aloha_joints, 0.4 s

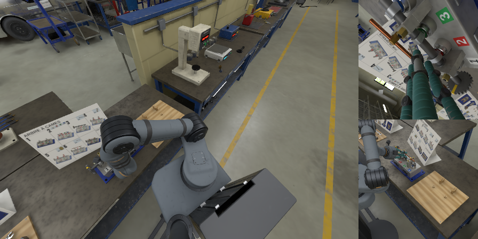R joints 23 -108 53 119 87 -60 96, 458 340 152, 76 28 -58, -54 -21 -81, 25. Torso joints 838. Base. Camera 3 131 851, 49 -30 -81, -52 -85 0
[0.402, -1.889, 0.924, 2.075, 1.514, -1.047, 1.675, 0.19, 0.838, 0.000, 0.000, 0.000]

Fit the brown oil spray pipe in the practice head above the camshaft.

[0.354, -1.926, 0.686, 2.198, 1.688, -1.034, 1.523, 0.19, 0.838, 0.000, 0.000, 0.000]
